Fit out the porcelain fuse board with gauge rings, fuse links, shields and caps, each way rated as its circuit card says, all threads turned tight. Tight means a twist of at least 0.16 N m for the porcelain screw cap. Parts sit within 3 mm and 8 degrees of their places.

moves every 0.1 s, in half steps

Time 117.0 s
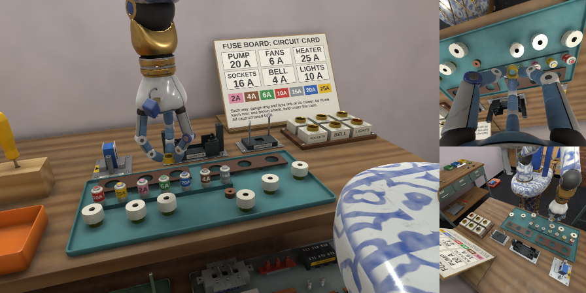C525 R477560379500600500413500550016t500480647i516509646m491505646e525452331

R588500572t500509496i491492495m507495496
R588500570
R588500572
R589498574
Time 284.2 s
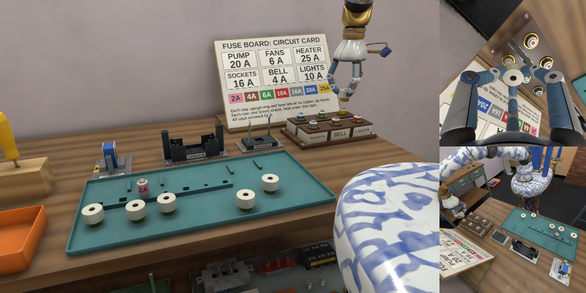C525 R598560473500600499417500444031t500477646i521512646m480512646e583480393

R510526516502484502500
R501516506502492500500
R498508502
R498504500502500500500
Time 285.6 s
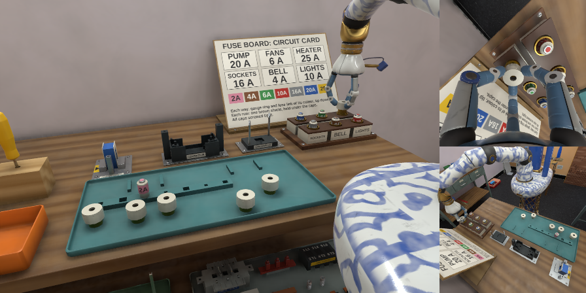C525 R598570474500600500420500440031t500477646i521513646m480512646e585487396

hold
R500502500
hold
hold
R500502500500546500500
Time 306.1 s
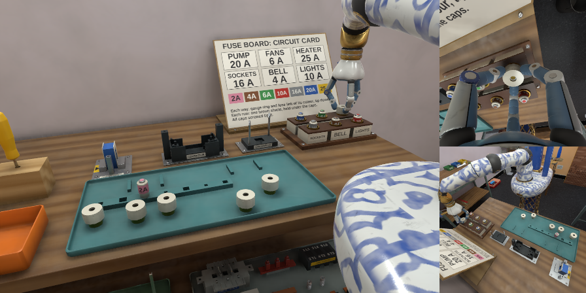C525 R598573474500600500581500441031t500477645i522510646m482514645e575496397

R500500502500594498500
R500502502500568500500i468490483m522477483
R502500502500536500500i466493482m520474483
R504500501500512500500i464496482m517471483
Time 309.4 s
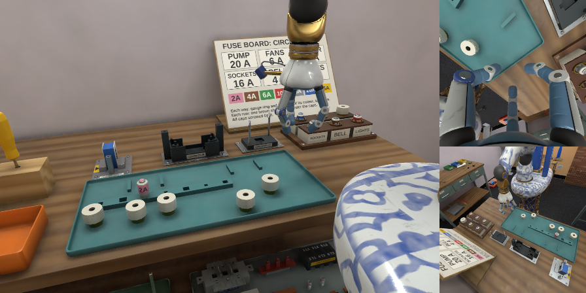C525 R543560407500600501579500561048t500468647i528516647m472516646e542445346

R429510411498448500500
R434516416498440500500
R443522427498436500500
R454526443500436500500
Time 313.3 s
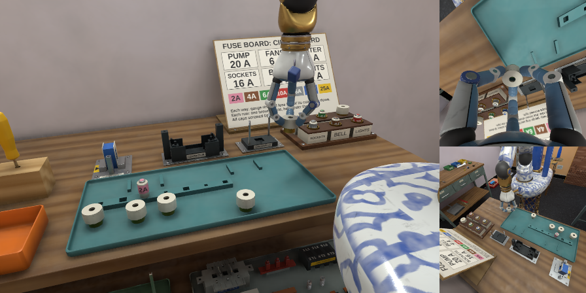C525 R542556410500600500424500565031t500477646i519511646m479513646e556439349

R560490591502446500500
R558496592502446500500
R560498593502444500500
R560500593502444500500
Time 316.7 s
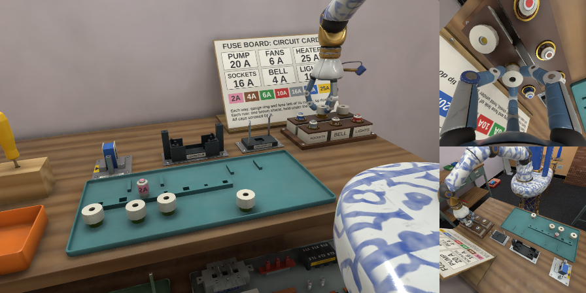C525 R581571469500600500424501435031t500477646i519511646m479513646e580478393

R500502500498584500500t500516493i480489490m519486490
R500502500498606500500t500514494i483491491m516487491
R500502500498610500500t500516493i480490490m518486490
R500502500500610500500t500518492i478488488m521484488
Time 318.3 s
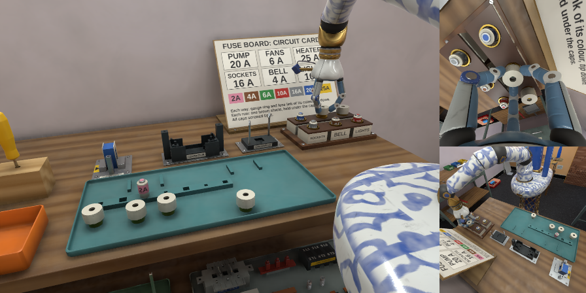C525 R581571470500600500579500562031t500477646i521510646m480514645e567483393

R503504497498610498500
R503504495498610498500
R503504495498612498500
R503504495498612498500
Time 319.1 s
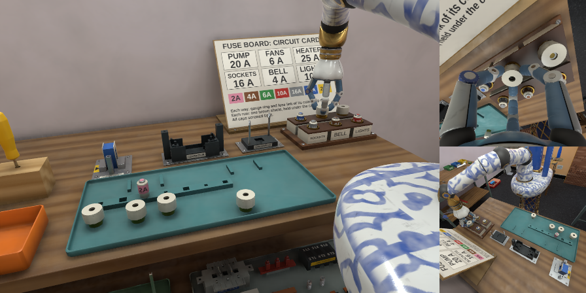C525 R581571470500600501568501427033t500475646i521510646m479513646e561488393

R501504496498526498500t500499500i501502500m498501500
Rt500499500i501502500m498501500
Rt500498500i503503500m497502500
Rt500498500m498501500
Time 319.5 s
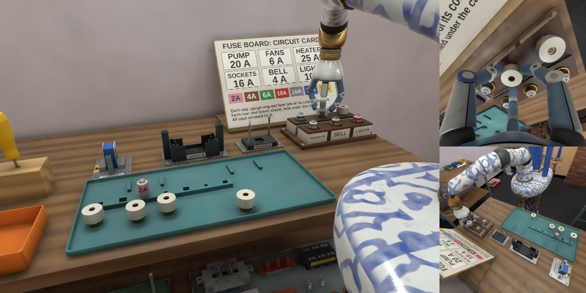C525 R581572469500600500559500419039t500472646i524512646m477515646e560488393

R500500500500474500500t500498499
R500500500500430502500
R500498500500398502500i501501500
R500498500502388502500t500499500i501501500m499500500
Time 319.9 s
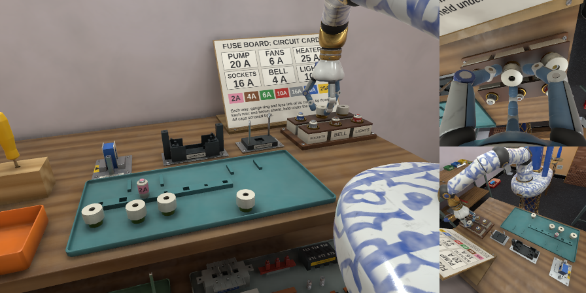C525 R581572469500600500587500451042t500470645i525514646m476515646e562487393

R500498500502386500500t500499501i501501500m498500500e508492500
R500498500502386500500i501501500
R498500500500386502500m498500501
R500500500500386502500
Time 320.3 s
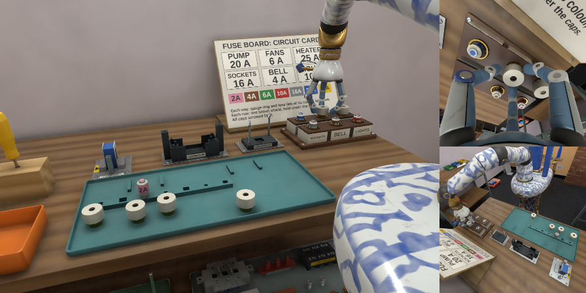C525 R581572469500600500591500540045t500469646i526515646m474515646e564485393

R502498500502386500500
R500498500502386500500
R500498500500386502500e513494501
R500500500500386502500
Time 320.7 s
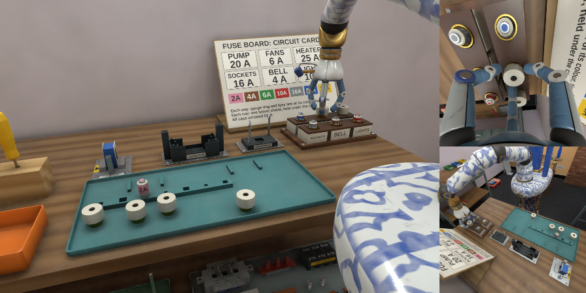C525 R581572469500600500532500595045t500469646i527515646m473515647e568483393

R498500500500384500500
R500498500502386500500
R502498500502386502500
R500498500500386502500
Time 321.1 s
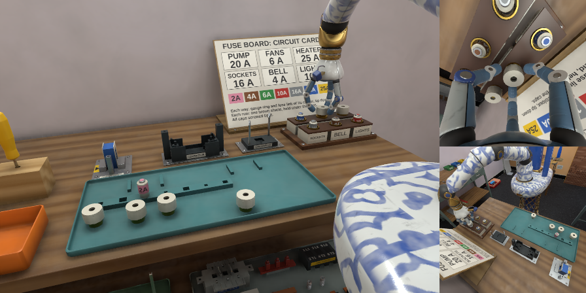C525 R581572469500600500452500588045t500469646i527515646m473515647e571480393

R500498500500386500500
R500498500502386500500
R500498500502386500500
R502500500502386500500
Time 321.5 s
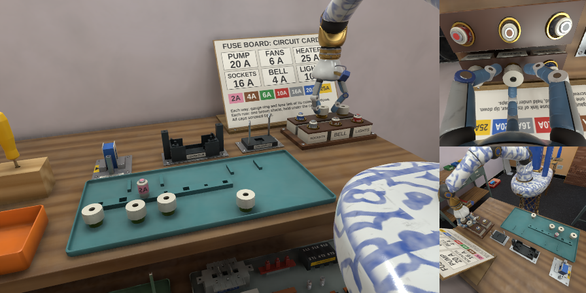C525 R581572469500600500403500524045t500469646i527515646m473515647e576479393

R500500500500386500500e515500501
R500498500500386500500
R500498500500386500500t500504500i496498500m505498500
R500498500502386500500
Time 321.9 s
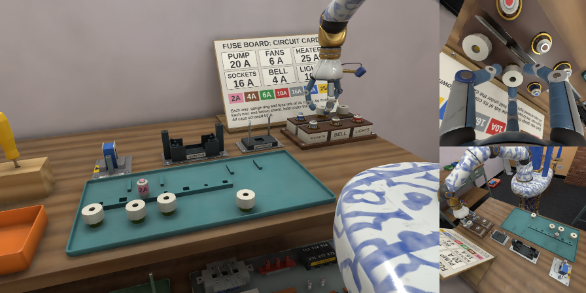C525 R581572469500600500417500445042t500471646i525514646m475514647e579479393

R500500500502410500500t500504500i496498500m505497500
R500500500500454500500t500504500i496498500m505497499
Rt500504500i496498500m501500499
Rt500504500i496498500
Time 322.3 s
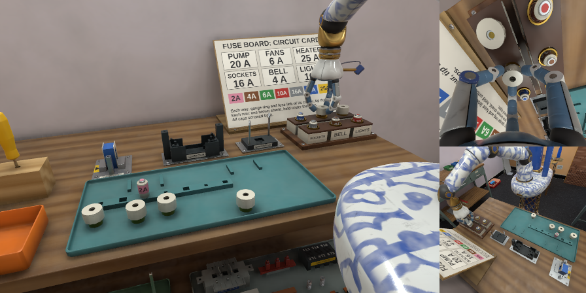C525 R581572469500600500437500422035t500475647i522513647m476512647e582479393

Rt500503499i496498498m507497498
R500500500500526500500t500508496i489493494m516492494
R500500500500568500500t500513494i483490491m521489490
R500500498500602500500i483491492m519489491
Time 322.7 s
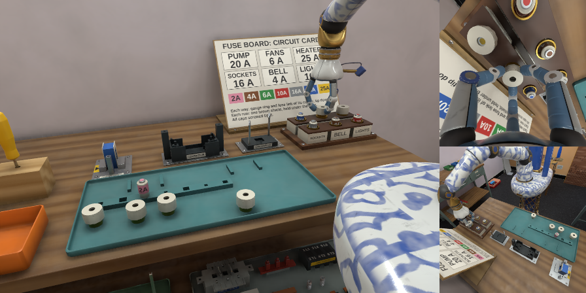C525 R581572469500600500422500438032t500476646i521511646m479513646e581479393

R502500498500614500500t500513494i482492491m519488490
R502500498498614500500t500515494i479491490m520487489e475504499
R500500500498614500500t500516493i477489488m523485487
R500500500498614500500t500517492i476489487m524484486
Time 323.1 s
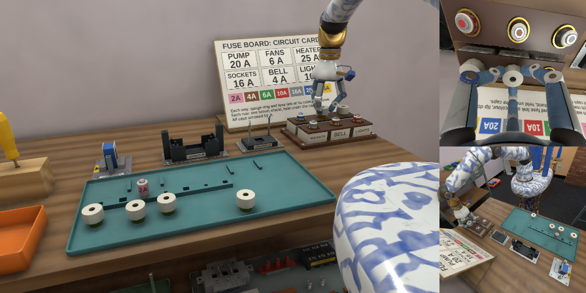C525 R581572469500600500403500525031t500477646i521511646m479512646e576479393

R502500498500614500500
R502500498498614498500
R502500500498614498500
R502500500498616500500
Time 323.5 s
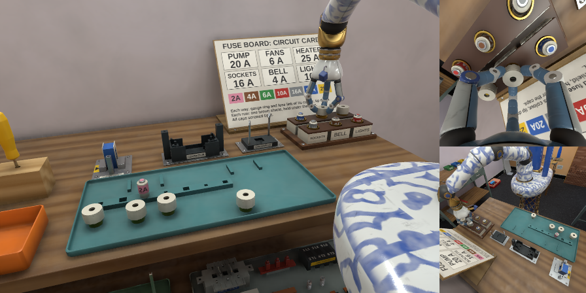C525 R581572469500600500453500588031t500477645i521511646m479512646e572481393

R502500498500616500500
R502502498498614498500e477512499
R502502498498614498500
R502502498498614500500
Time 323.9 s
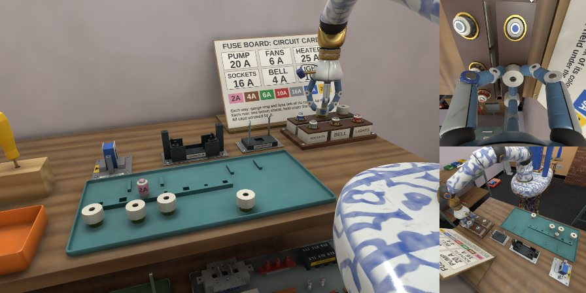C525 R581572469500600500533500594031t500477645i521511646m480512646e568482393

R503502497498614500500i475490487m522483487
R503502497498614498500
R502502498498614498500
R503502497498614500500
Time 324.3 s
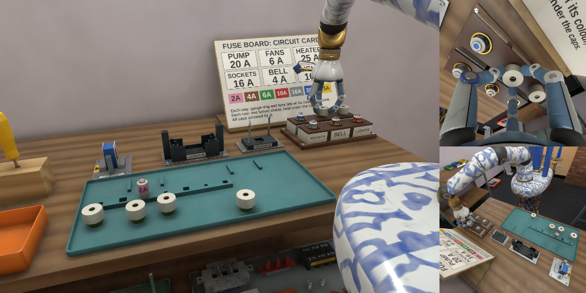C525 R581572470500600500592500540031t500477645i521511646m480512646e565484393

R503502497498614500500e482514500
R503502495498616498500
R501502496498616498500
R501504496498614498500t500509497i486495495m511492495
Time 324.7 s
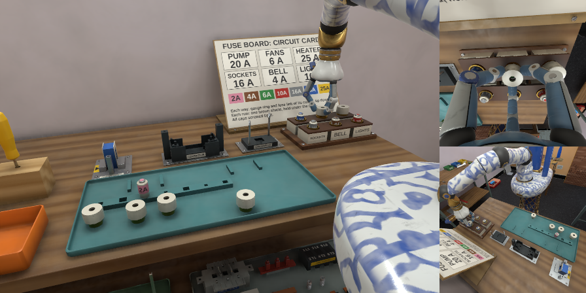C525 R581572470500600500591500459031t500476646i521510646m479511646e562487393

R503504495498614500500t500501500i500500501m501500500
R501502496498590500500t500499500i501501500m499501500
R502504498498546500500t500499499i501502500m499501500
Rt500499499i501502499m498501499
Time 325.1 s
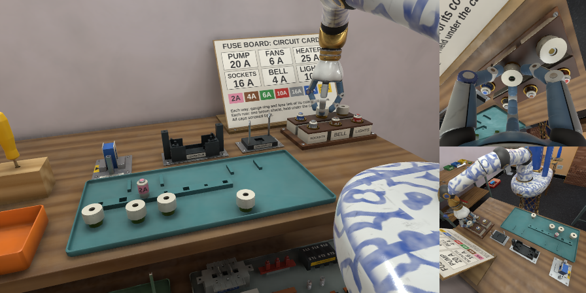C525 R581572469500600500559500420036t500473646i523511646m478512646e561488393

Rt500499500i502502500m497501500
Rt500498500i503502500m497502500
R500500500500474500500t500498500
R500500500500432500500m499501500
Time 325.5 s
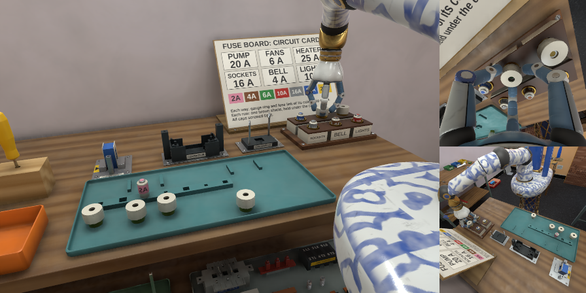C525 R581573469500600500569500428041t500471646i525513646m476514646e561488393

R500498500502398500500m498501500e504494499
R498498500502386502500
R498498500502384502500i501501500
R500498500502386500500i501502500
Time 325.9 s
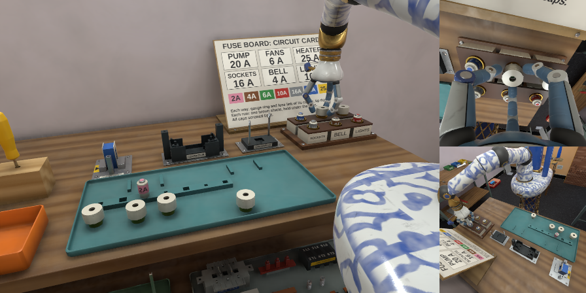C525 R581573469500600500600500501043t500470646i526514646m474515646e563487393

R502498498502386500500t500499501
R500498500500386502500
R500500500500386502500i500501501
R500500500500386500500m500501500
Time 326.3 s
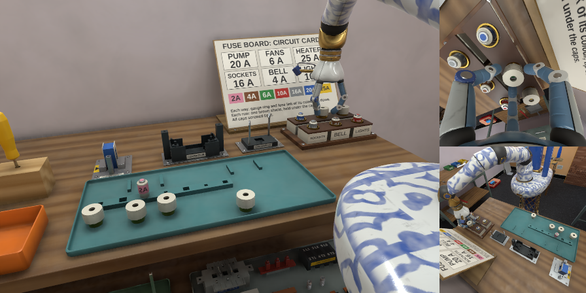C525 R581573469500600500567500574045t500469647i527515646m474515646e566484393

R500498500502386500500e510492500
R500498500502386502500
R500500500500386502500
R500498500500386500500
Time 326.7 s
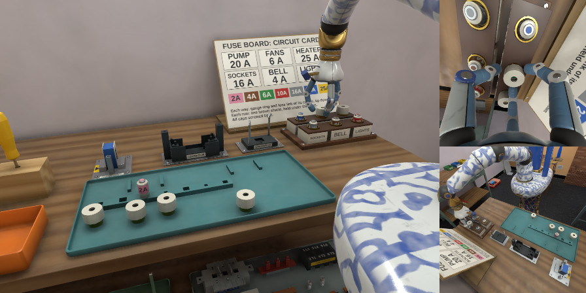C525 R581573469500600500492500600045t500469647i526516647m474516646e569482393

R500498500502386500500
R500498500502386500500
R500500500500384500500e515498501
R500498500500386500500
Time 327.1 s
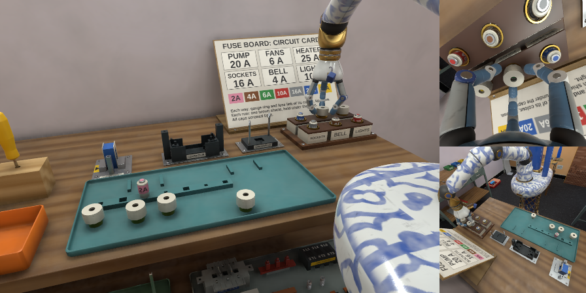C525 R581573469500600500421500561045t500469647i526516647m474516646e573480393

R500498500500386502500
R502498500500386502500
R500500500502386500500
R500500500502386500500
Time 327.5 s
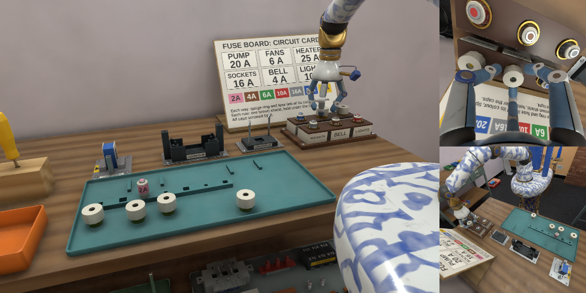C525 R581573469500600500401500483045t500469647i526516647m474516646e577479393

R500498500502384500500t500505500i495497500m503498501
R502498500500386500500
R500498500500410500500t500506500i495497500m504497500e510500500
R498500500500454500500t500505500i495497500m505497500
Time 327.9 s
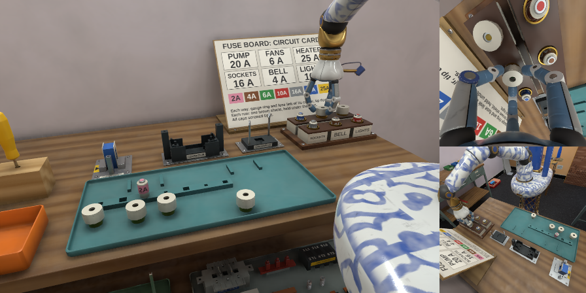C525 R581572469500600500436500423036t500475647i522513647m476513647e581479393

R500500500t500505500i495497500m501499500
Rt500504498i495497498m505498498
Rt500511495i487492493m515492493
R500500500500526500500t500517491i479487487m524487487
R500500500500568500500t500514494i483490491m519489491
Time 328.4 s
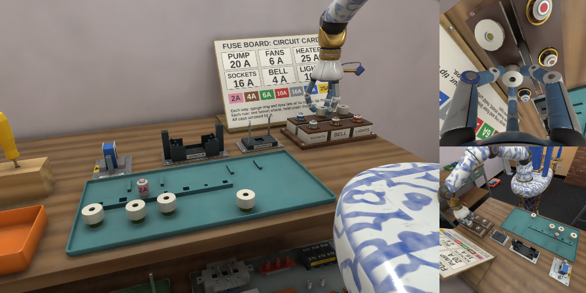C525 R581573469500600500432500426032t500477646i520511646m477513647e581479393

R500500500500602500500
R500500498500614500500i481491491m519488491
R500500500498614500500t500516493i479490489m521486489
R500500500498614500500t500517492i477489487m523485487
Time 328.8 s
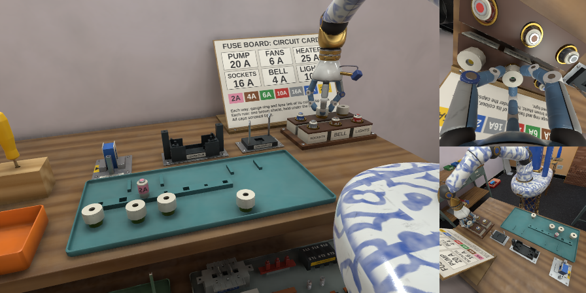C525 R581573469500600500400500494032t500477646i520511646m478513646e577479393

R500500500498614500500t500518491i475488486m524484486
R500500500500616498500t500518492e473506500
R500500500500616498500i475489486
R502500500500614500500
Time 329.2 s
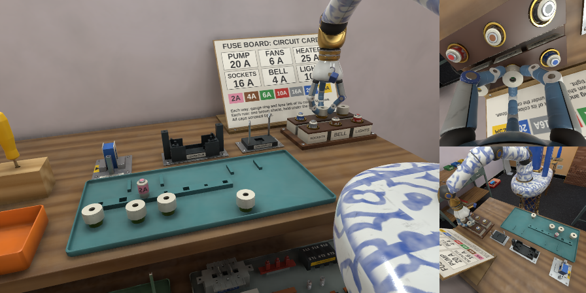C525 R581573469500600500428500570031t500477646i520511646m478513646e573480393

R502502500498614500500
R502502500498614500500
R502502500498614498500
R504502499498614498500
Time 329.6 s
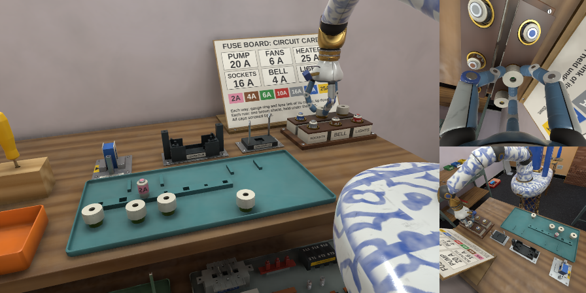C525 R580573469500600500503500600031t500478646i520511646m478513646e569482393

R504502499498614498500e480514500
R504502499498614500500
R503502497498614500500i474490486m523484487
R505502497498614498500
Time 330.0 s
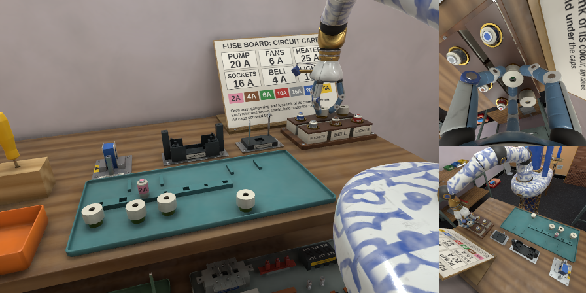C525 R580573470500600500575500566031t500477646i521511646m478513646e566484393

R505502497498616498500
R505504495498614498500
R505504495498616498500i473491486e482516500
R503504495498614498500
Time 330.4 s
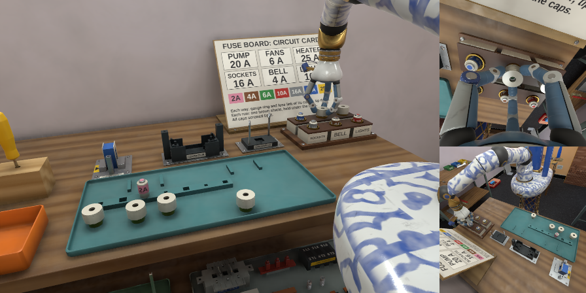C525 R581573470500600500599500489031t500477646i521510646m478512646e563487393

R503504495498614498500t500510496i486495494m512492495
R503504493498614500500t500501500i500500501m501500500
R503504493498590500500t500499500i501500500m500501500
R501504496498546500500t500499500i501502500m499501500
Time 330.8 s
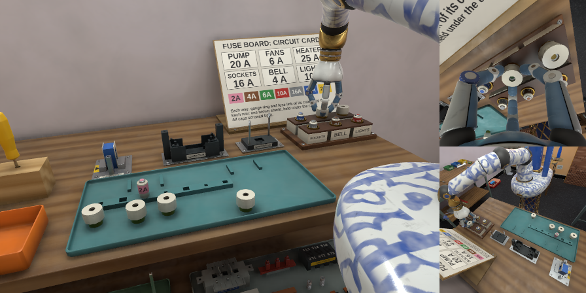C525 R581572469500600501564501423035t500474647i523510647m478513646e560488393

Rt500499499i501502499m498501499
Rt500499499i502502500m497501500
Rt500496499i504504500m496502500
Rt500496500
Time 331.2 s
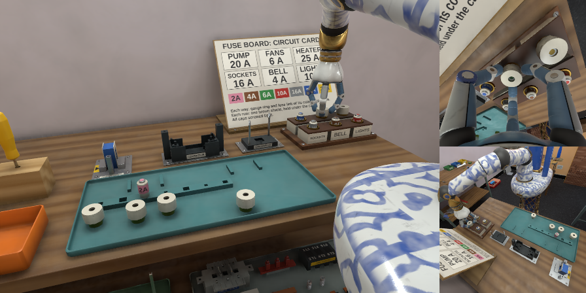C525 R581573469500600500560500420040t500472646i524512646m476514646e560489393

R500500500500492500500
R500500500500454500500
R500498500500412500500t500500501
R500498500502390500500e506492499
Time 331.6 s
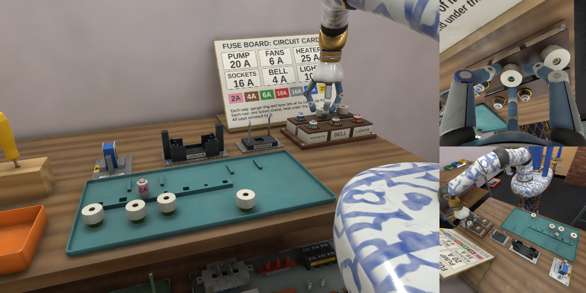C525 R581573469500600500576500434045t500469646i526515647m474515646e562488393

R500498500502386502500t500501500
R500500500502386502500
R500498500502386500500
R500498500502386500500
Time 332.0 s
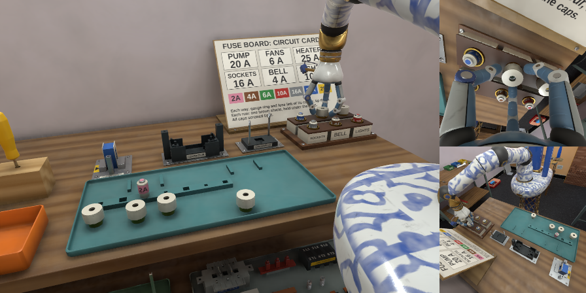C525 R581573469500600500598500521045t500470647i527515647m474515646e564486393

R500498500500386500500
R500500500500386502500e513494501
R500498500500386502500
R500498500502386502500
